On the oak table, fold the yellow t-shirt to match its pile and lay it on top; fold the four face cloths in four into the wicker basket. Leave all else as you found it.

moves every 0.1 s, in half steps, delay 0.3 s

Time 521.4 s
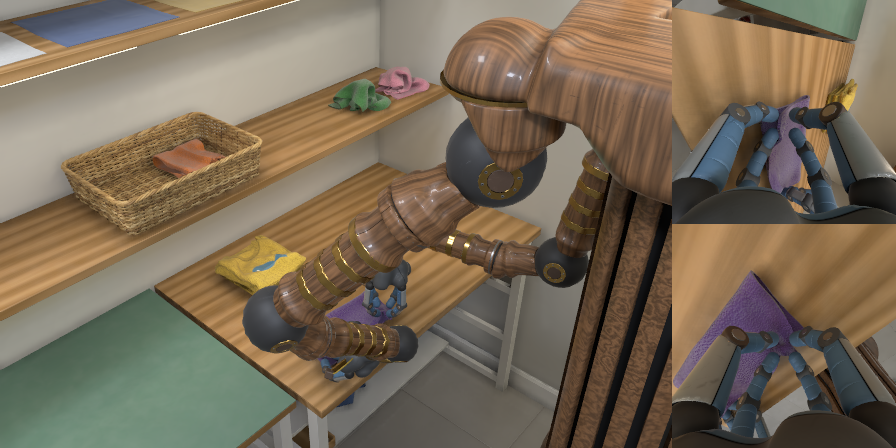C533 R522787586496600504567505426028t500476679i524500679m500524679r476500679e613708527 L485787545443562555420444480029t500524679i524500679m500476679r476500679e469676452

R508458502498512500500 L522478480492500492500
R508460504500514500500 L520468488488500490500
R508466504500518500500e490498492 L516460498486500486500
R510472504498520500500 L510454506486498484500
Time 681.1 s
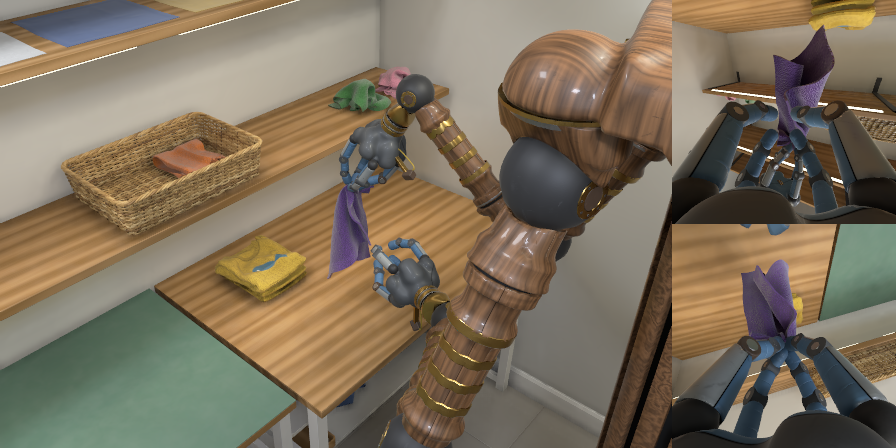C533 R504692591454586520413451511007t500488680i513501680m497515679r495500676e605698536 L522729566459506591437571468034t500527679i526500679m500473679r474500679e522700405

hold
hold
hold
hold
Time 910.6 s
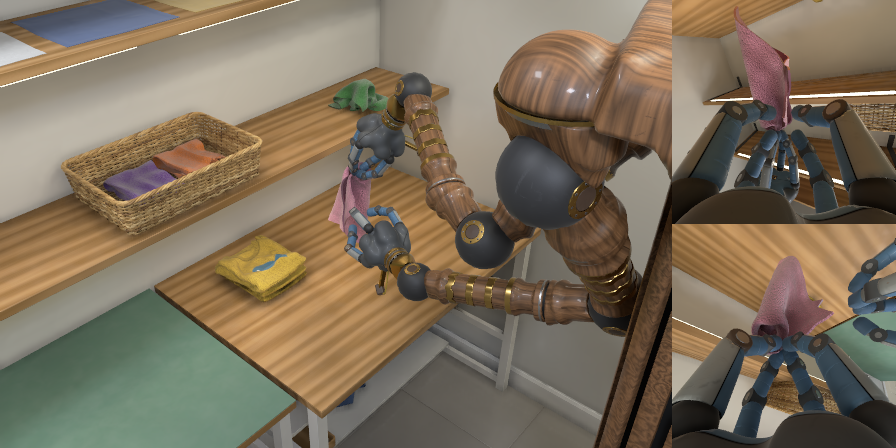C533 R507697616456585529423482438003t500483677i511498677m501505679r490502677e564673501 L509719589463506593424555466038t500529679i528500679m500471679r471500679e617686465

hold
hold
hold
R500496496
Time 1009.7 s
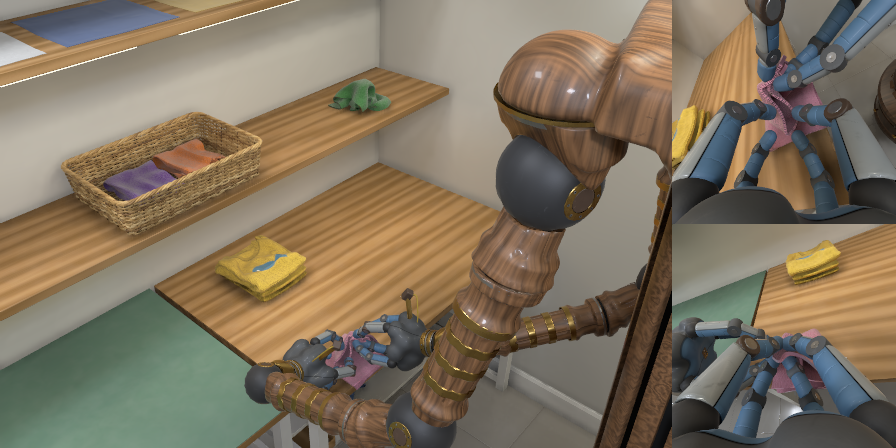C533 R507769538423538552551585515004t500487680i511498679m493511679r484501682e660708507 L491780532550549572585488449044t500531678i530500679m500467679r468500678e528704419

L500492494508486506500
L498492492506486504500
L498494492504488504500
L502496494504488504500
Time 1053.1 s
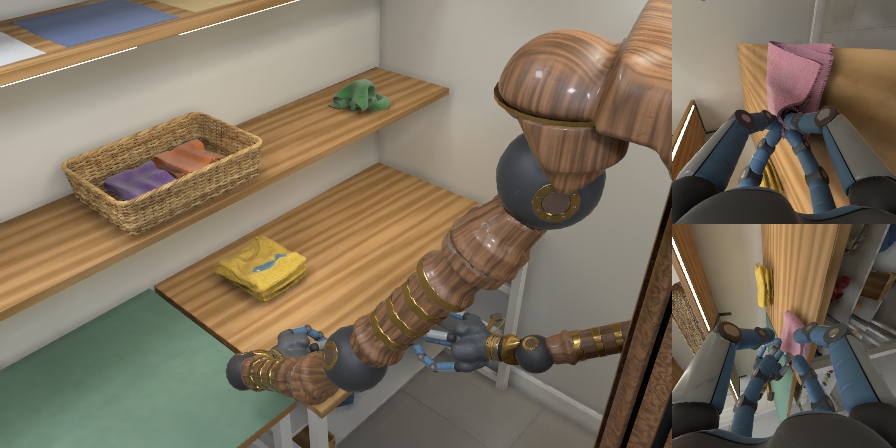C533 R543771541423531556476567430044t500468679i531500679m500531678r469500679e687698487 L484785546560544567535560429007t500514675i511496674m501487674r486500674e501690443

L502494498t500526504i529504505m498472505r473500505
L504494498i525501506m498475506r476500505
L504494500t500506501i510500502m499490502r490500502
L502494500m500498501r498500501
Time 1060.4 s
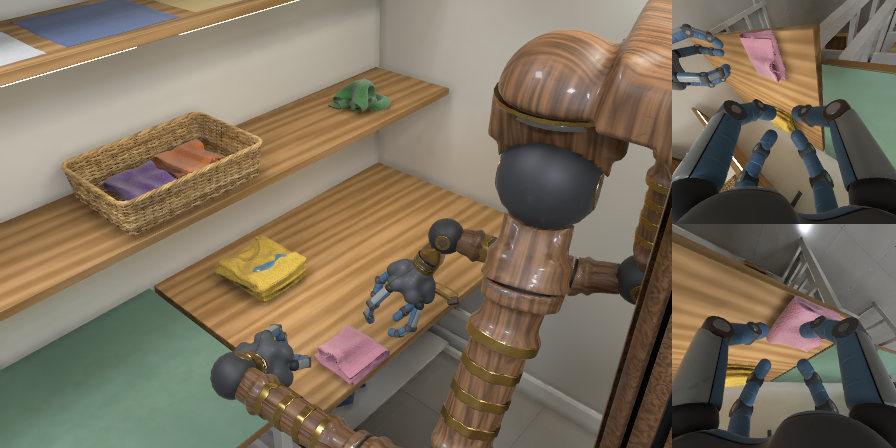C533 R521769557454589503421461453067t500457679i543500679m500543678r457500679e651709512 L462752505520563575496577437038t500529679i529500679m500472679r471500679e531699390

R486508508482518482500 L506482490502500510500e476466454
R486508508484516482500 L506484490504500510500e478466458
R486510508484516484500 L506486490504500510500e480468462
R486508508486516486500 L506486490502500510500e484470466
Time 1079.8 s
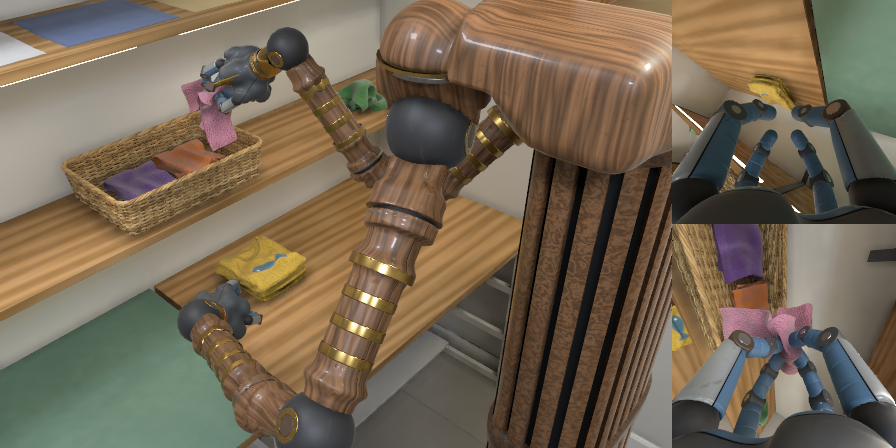C533 R428636602439552559523440576012t500487675i522498677m509519678r488504675e538679547 L432744536505561579479578441038t500529679i529500679m500472679r471500679e487677397

R468516534
R468520532
R468518534
R470518534502500504500
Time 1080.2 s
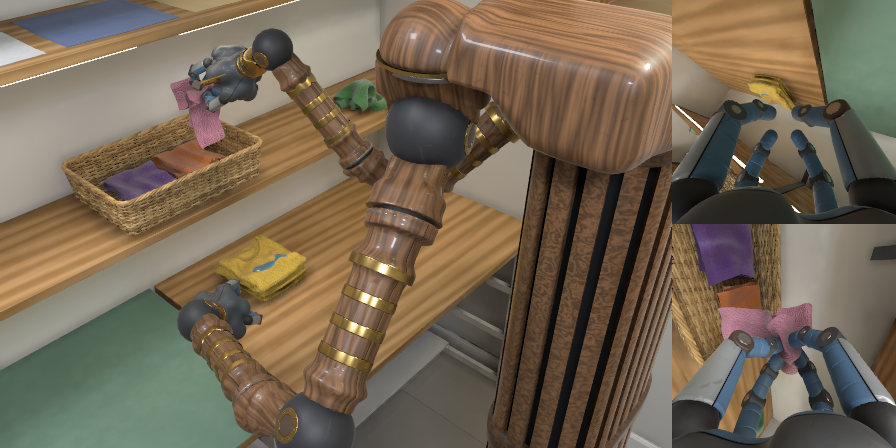C533 R420639610438551560523439576012t500487675i522498677m509519678r488504675e535676550 L432744536505561579479578441038t500529679i529500679m500472679r471500679e487677397

R470520534
R472520534
R472518532
R474516530
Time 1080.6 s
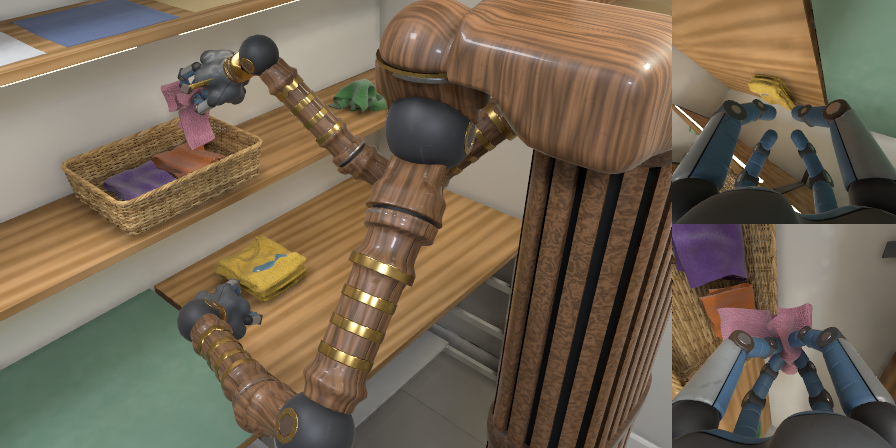C533 R412643618438551560524439576012t500487675i522498677m509519678r488504675e533674553 L432744536505561579479578441038t500529679i529500679m500472679r471500679e487677397

R474512528
R476512528
R478510526
R480508522
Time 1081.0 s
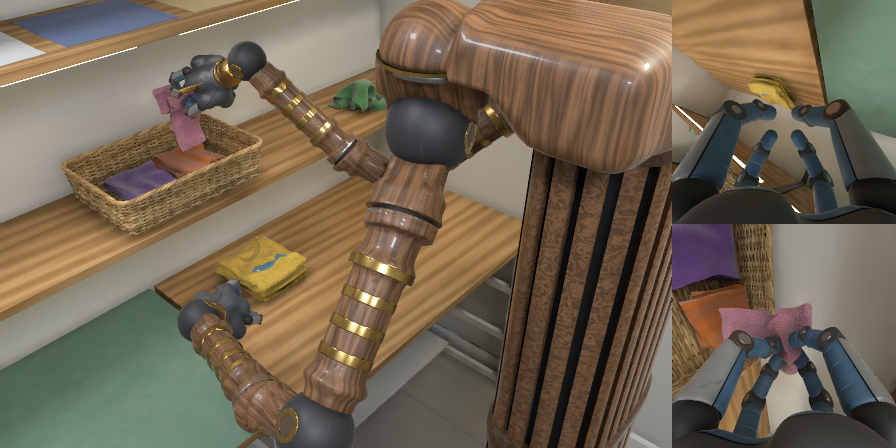C533 R404648625438550560524439576012t500487675i522498677m509519678r488504675e531671556 L432744536505561579479578441038t500529679i529500679m500472679r471500679e487677397

R482508520
R486506520
R488504516
R494502508
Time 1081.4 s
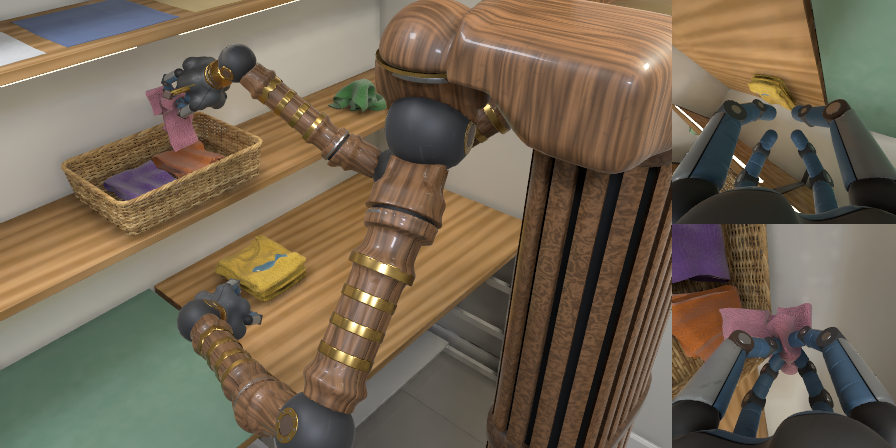C533 R398651631438550560524439576012t500487675i522498677m509519678r488504675e528668559 L432744536505561579479578441038t500529679i529500679m500472679r471500679e487677397

hold
hold
hold
hold
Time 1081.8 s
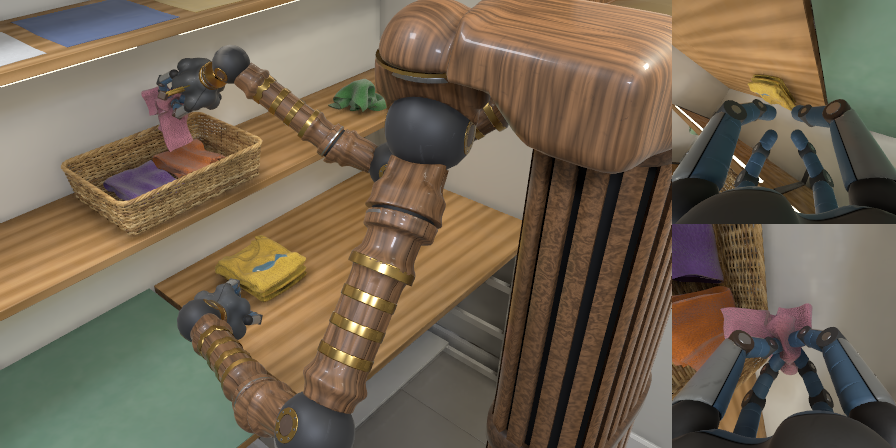C533 R395653634438550560524439576012t500487675i522498677m509519678r488504675e527665561 L432744536505561579479578441038t500529679i529500679m500472679r471500679e487677397

hold
hold
R506496500
hold
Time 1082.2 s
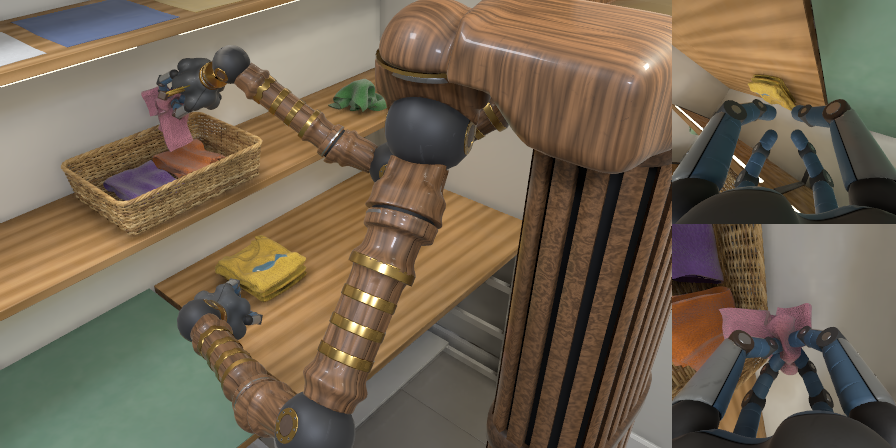C533 R395653634438550560524439576012t500487675i522498677m509519678r488504675e527665561 L432744536505561579479578441038t500529679i529500679m500472679r471500679e487677397

R504496500
hold
hold
hold
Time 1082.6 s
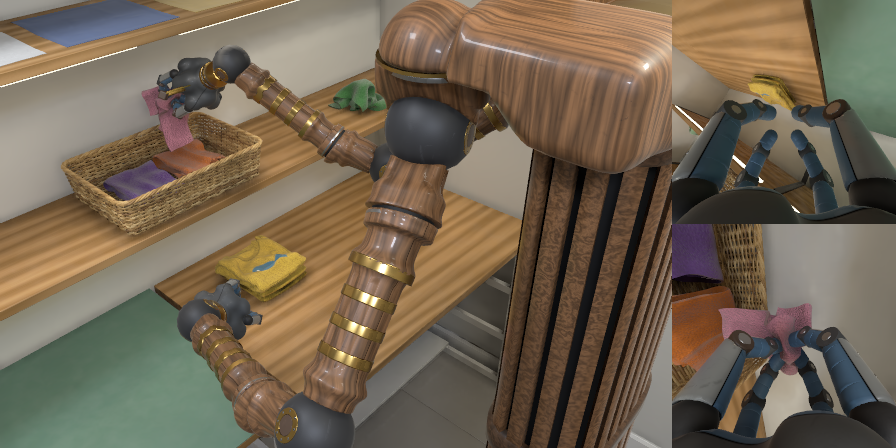C533 R395652634438550560524439576012t500487675i522498677m509519678r488504675e527666561 L432744536505561579479578441038t500529679i529500679m500472679r471500679e487677397

hold
hold
hold
hold
hold
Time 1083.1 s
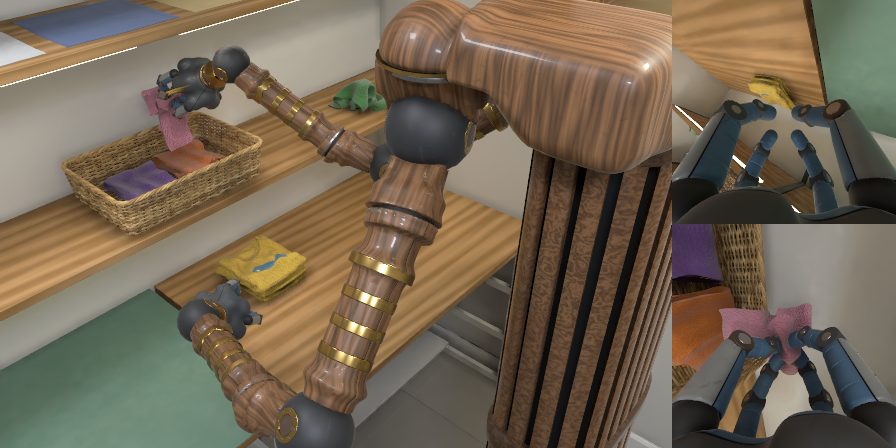C533 R395652634438550560524439576012t500487675i522498677m509519678r488504675e527665561 L432744536505561579479578441038t500529679i529500679m500472679r471500679e487677397

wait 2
R498498506
R492498510
R488500514500500500500
R486502516
R486506516498500500500
R488510514498500498500
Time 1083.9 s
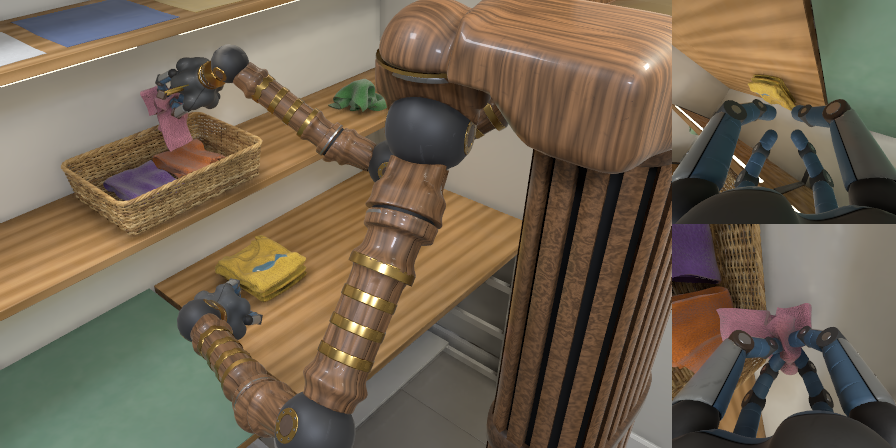C533 R393653635438550560524439576012t500487675i522498677m509519678r488504675e526664562 L432744536505561579479578441038t500529679i529500679m500472679r471500679e487677397

R492512510498500498500
R496514506498500498500
R500514504
R500510504498500500500
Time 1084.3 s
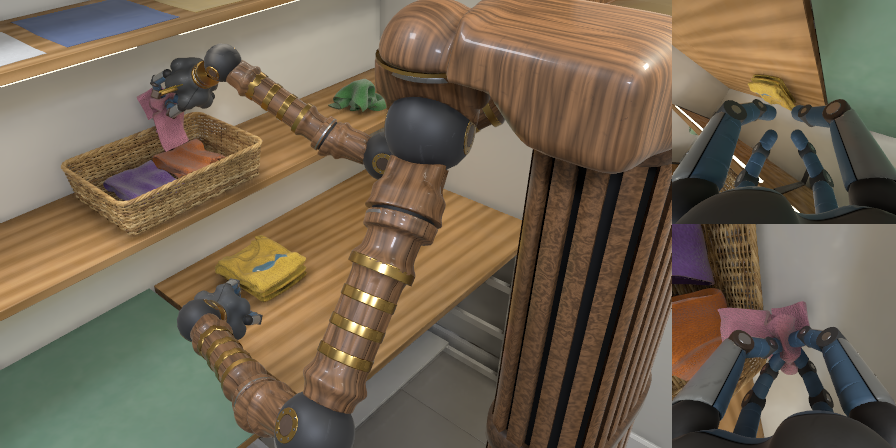C533 R389654639439552559523440576012t500487675i522498677m509519678r488504675e523660564 L432744536505561579479578441038t500529679i529500679m500472679r471500679e487677397

R502506502
hold
R506498500500500500500
hold
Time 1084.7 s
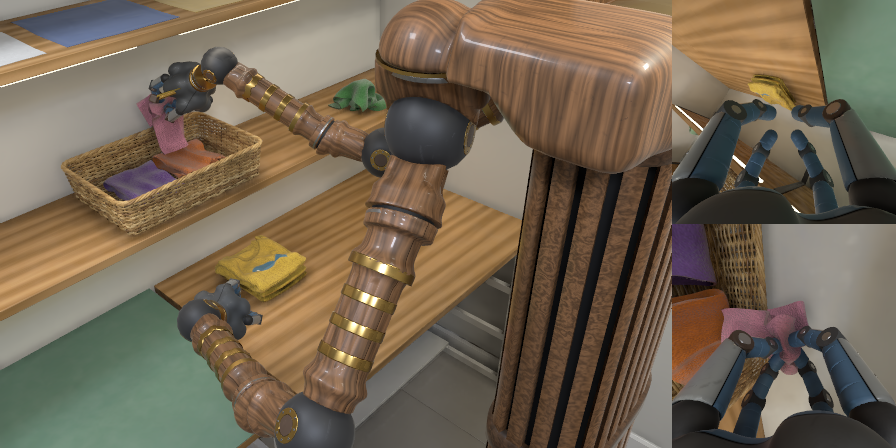C533 R388658640439554559522440577012t500487675i522498677m509519678r488504675e522659565 L432744536505561579479578441038t500529679i529500679m500472679r471500679e487677397

hold
hold
R510498494
R518500486498500500500
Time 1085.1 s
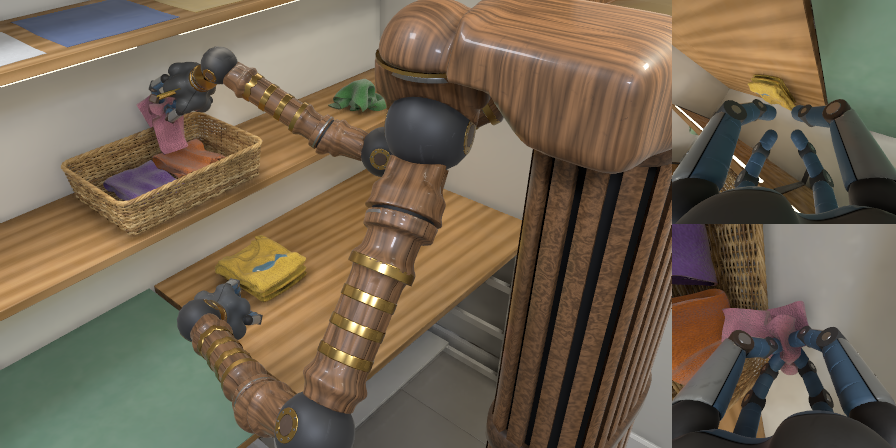C533 R388658640439554558521441578012t500487675i522498677m509519678r488504675e522659565 L432744536505561579479578441038t500529679i529500679m500472679r471500679e487677397

R524502480498500498500
R526502478498502498500
R528504476496502498500
R528506476496500496500
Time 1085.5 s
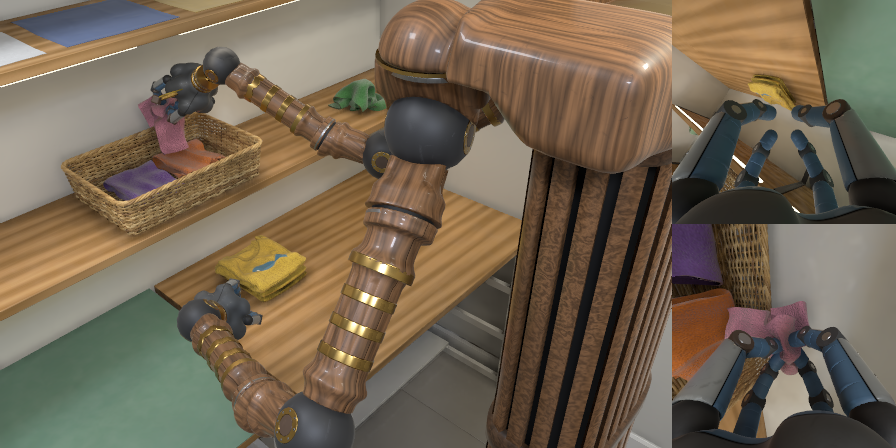C533 R390659638440555558521441578012t500487675i522498677m509519678r488504675e523660564 L432744536505561579479578441038t500529679i529500679m500472679r471500679e487677397

R530510476496500494500
R530510476494502494500
R528512476492502494500
R526518478492500492500
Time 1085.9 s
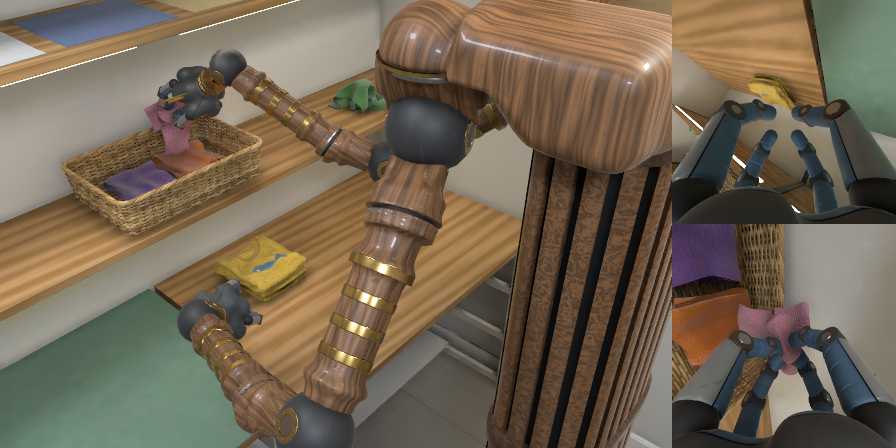C533 R396661633441558556519443580012t500487675i522498677m509519677r488504675e526664561 L432744535505561579479578441038t500529679i529500679m500472679r471500679e487677397

R526518482492500490500
R522518484490502490500
R520518484490502490500
R518518486490500490500
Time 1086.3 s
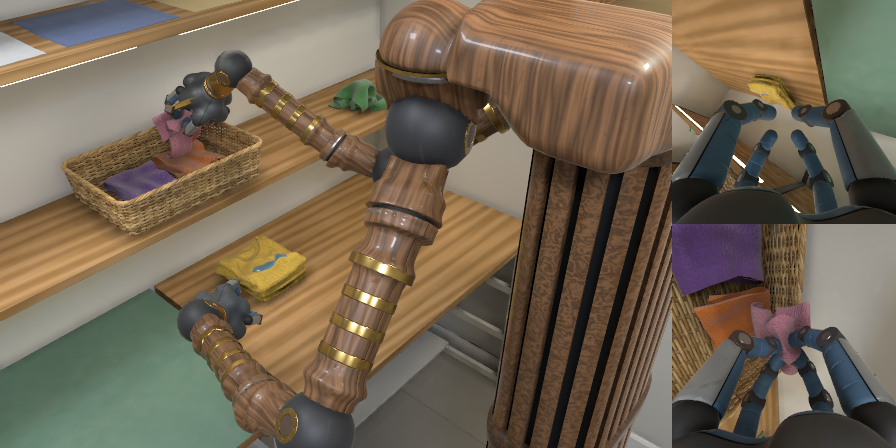C533 R401665627445564553516446583012t500487675i522498677m509518677r488504676e528667559 L432744536505561579479578441038t500529679i529500679m500472679r471500679e487677397

R514518488490500490500
R512516490490500492500
R512514492490500492500
R510514494492502492500
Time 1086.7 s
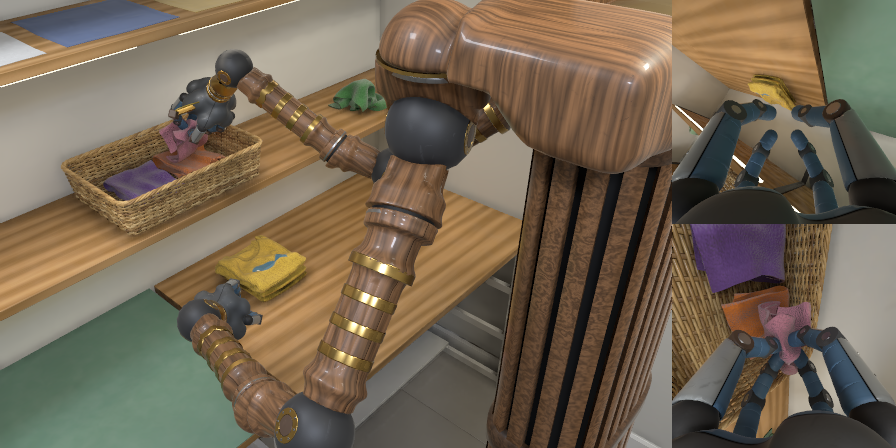C533 R405669624450572548512451586012t500487675i522498677m509518677r488504676e528667558 L432744536505561579479578441038t500529679i529500679m500472679r471500679e487677397

R510512496492502492500
R508508496494500492500
R506502498496500496500m491461470
hold
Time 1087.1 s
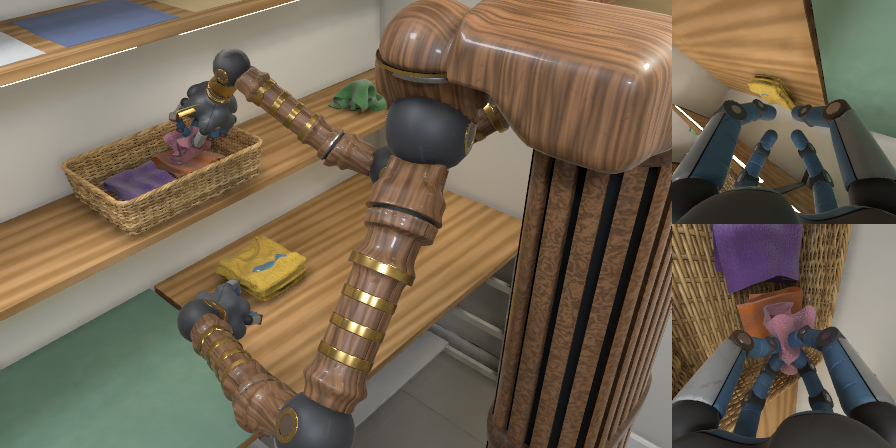C533 R406673622454577544510456589012t500486675i522498677m509518677r488504676e526666558 L432744536505561579479578441038t500529679i529500679m500472679r471500679e487677397

hold
hold
R506500498498500496500
R508502496494500494500
R508504494492502494500
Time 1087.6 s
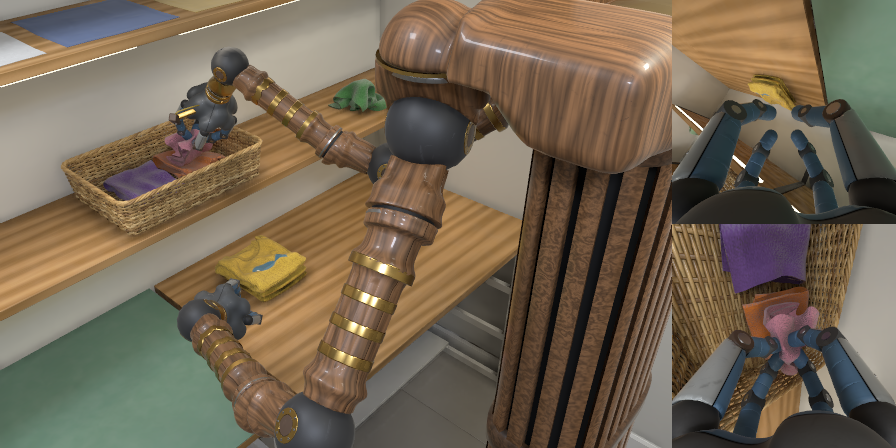C533 R407674622456580542509457590012t500486675i522498677m509518677r488504676e526665558 L432744536505561579479578441038t500529679i529500679m500472679r471500679e487677397

R508506494492502492500
R510508492492500492500
R510510492492500492500
R508512492490500490500
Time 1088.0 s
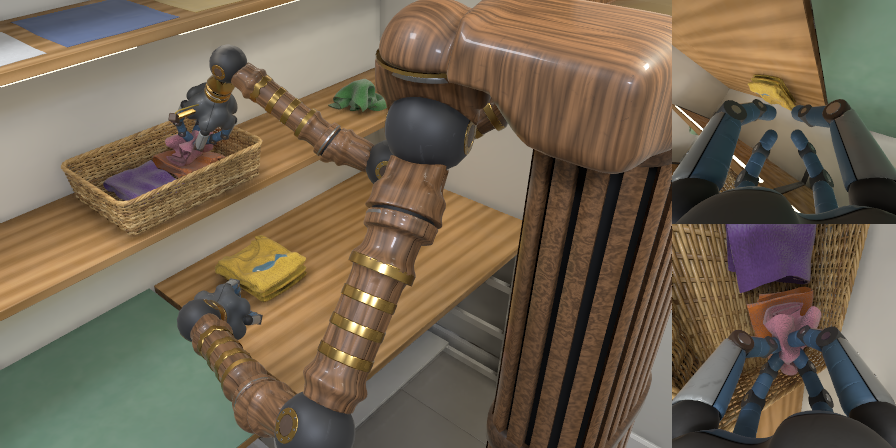C533 R408675621459582539507460591012t500486675i521498677m509518677r488503676e524663559 L432744536505561579479578441038t500529679i529500679m500472679r471500679e487677397

R508512492490500490500
R508516494492500490500
R508518494492502492500
R506516496492502492500
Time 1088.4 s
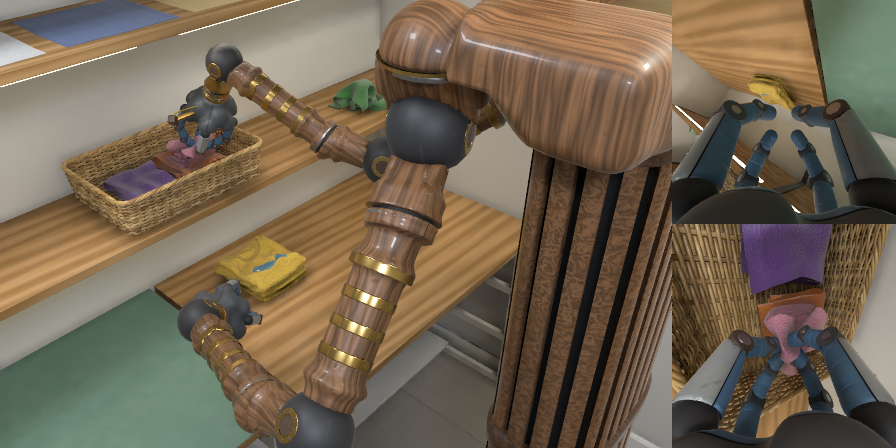C533 R409678619464587534505465594012t500486676i521497677m509518677r488503676e523660559 L432744536505561579479578441038t500529679i529500679m500472679r471500679e487677397

R506516496492500492500
R506514498494500494500
R504514498494500496500
hold
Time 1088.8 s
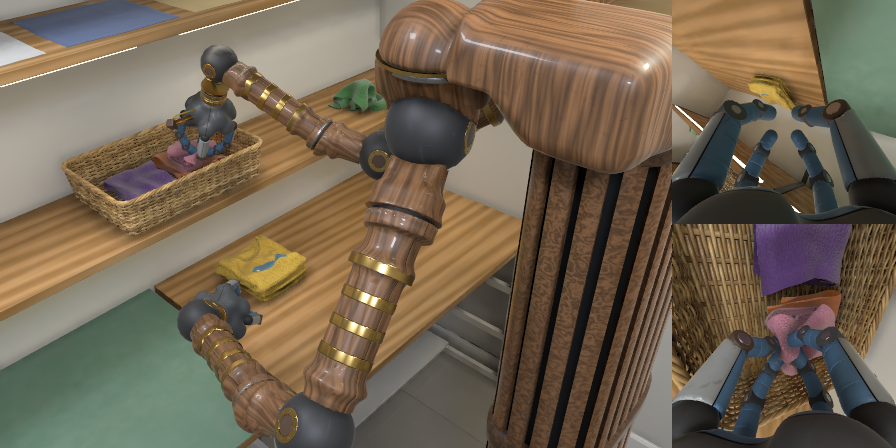C533 R410682617470591529503470595012t500486676i521497677m509517676r488503676e521658560 L432744536505561579479578441038t500529679i529500679m500472679r471500679e487677397

hold
R504500500
hold
R504498500
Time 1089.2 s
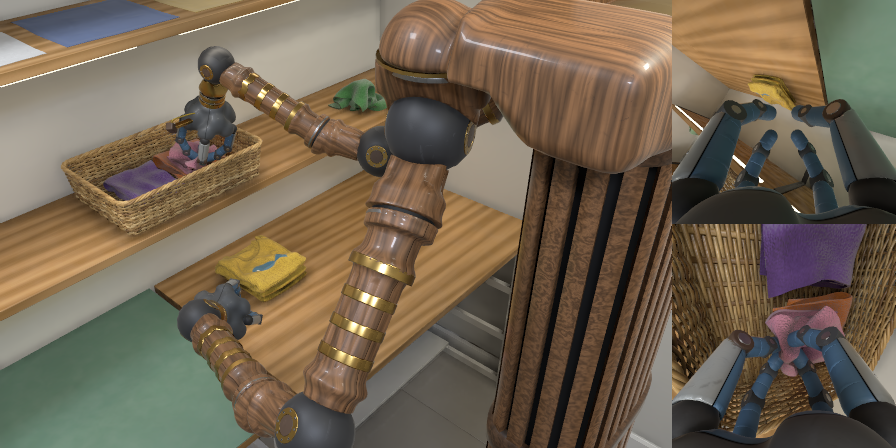C533 R410685617473593526502474596012t500486676i521497676m509517676r488503676e520656561 L432744536505561579479578441038t500529679i529500679m500472679r471500679e487677397

R504492502502500502500
R502488502506500506500
R502484502508502508500
R502480502510502510500
R500474502512500512500
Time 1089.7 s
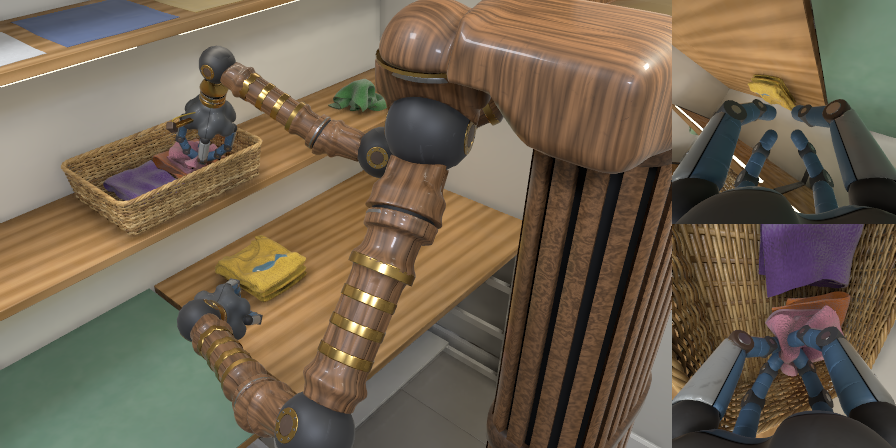C533 R410684617471592527502472596012t500486676i521497677m509517676r488503676e520657561 L432744536505561579479578441038t500529679i529500679m500472679r471500679e487677397

R500474502512500514500
R500474502514500514500
R500472504516500514500t500522485i463503474m491464473r533497474
R500474506516500516500t500517489i469502481m491470480r527497480
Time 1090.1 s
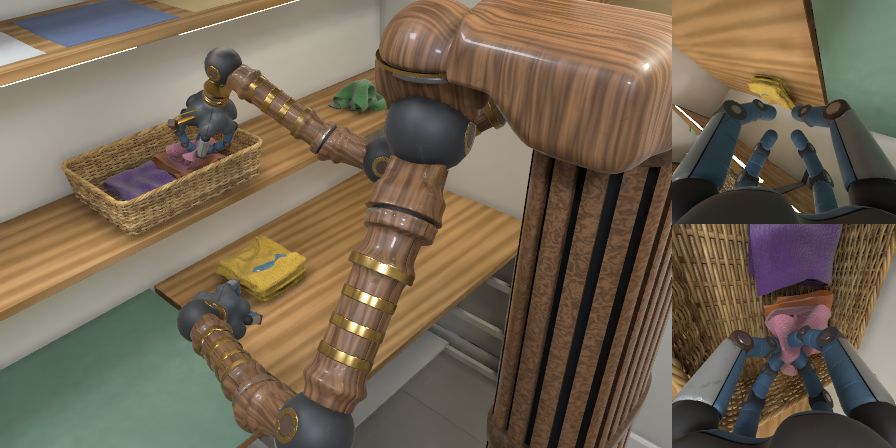C533 R409680618464587534505465594012t500486676i521497677m509518677r488503676e523661559 L432744536505561579479578441038t500529679i529500679m500472679r471500679e487677397

R498474506514502516500t500520487i466502477m491466476r531497477
R496476506514502516500t500517489i469502480m491469479r527496480
R496476508516500518500i470502481m491470480r526496481
R496478508516500516500i469502480m491469479r527496480
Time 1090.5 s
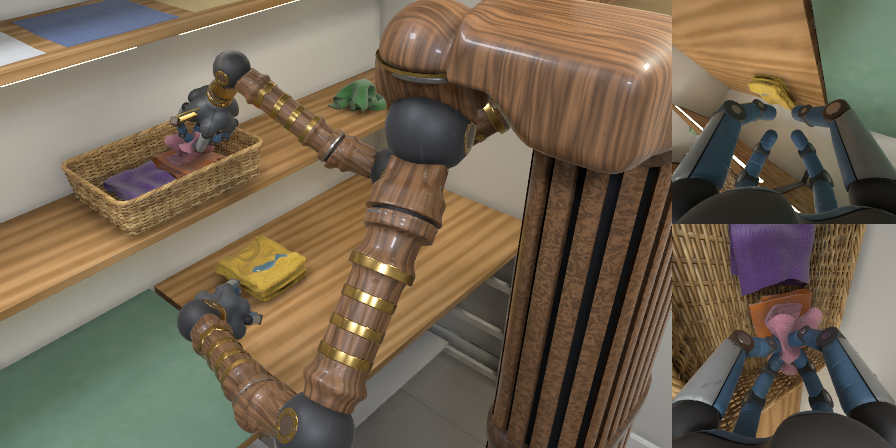C533 R408674619455578543509456589012t500486676i522498677m509518677r488504676e527666557 L432744536505561579479578441038t500529679i529500679m500472679r471500679e487677397

R496478508514500514500t500520487i465502476m491465475r531496477
R496482508512500514500t500522485i461502473m491462471r534496473
R498486508512500514500t500523484i460502471m491460469r536496471
R498486506512500512500t500521485i462502473m491463472r533496474
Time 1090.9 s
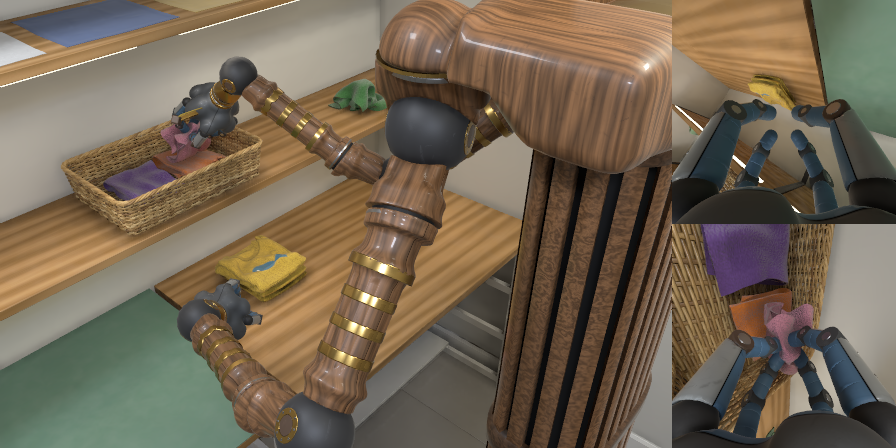C533 R406669621447567552515448584013t500486675i522498677m509519678r488504676e531671556 L432744536505561579479578441038t500529679i529500679m500472679r471500679e487677397

R498486504508500510500t500516490i469502480m491469479r526496481
R502492502504500506500t500510494i477501487m491477486r519496488
Rt500508496i481501490m491481489r515496491
R504498500502500502500t500511493i476502486m491476485r519496487
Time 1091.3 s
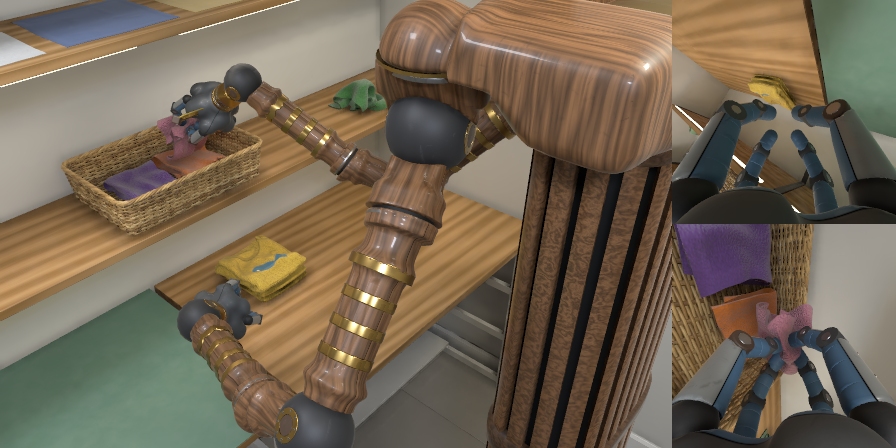C533 R404666623442558556519442579012t500487675i522499677m509519678r488504675e533674556 L432744536505561579479578441038t500529679i529500679m500472679r471500679e487677397

Rt500515491i472502482m491472481r524496484
Rt500518489i468502479m491468478r528496480
Rt500520486i464502475m491464474r531496476
Rt500522484i461502471m491461470r535496472
